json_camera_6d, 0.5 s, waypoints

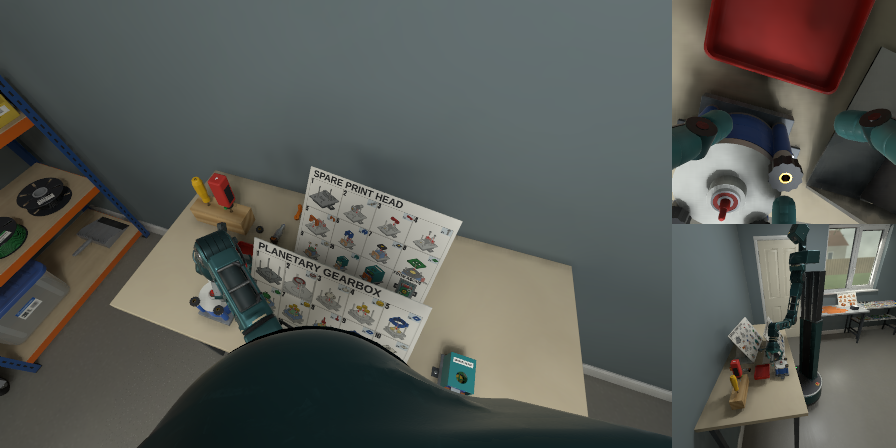R -285 150 824, 8 55 83, 86 39 -34, 79, tips 0 -48 152, 41 24 152, -42 24 152. Base. Camera 861, 0 -57 -82
{"arm": {"position": [-0.285, 0.150, 0.824], "rotation": [0.510, -0.741, 0.437, 0.856, 0.389, -0.340], "gripper": 0.079, "thumb": [0.000, -0.048, 0.152], "index": [0.041, 0.024, 0.152], "middle": [-0.042, 0.024, 0.152]}, "base": [0.000, 0.000, 0.000]}

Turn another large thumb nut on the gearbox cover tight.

{"arm": {"position": [-0.280, 0.139, 0.830], "rotation": [0.508, -0.753, 0.418, 0.854, 0.376, -0.360], "gripper": 0.080, "thumb": [0.000, -0.048, 0.152], "index": [0.041, 0.024, 0.152], "middle": [-0.042, 0.024, 0.152]}, "base": [0.000, 0.000, 0.000]}
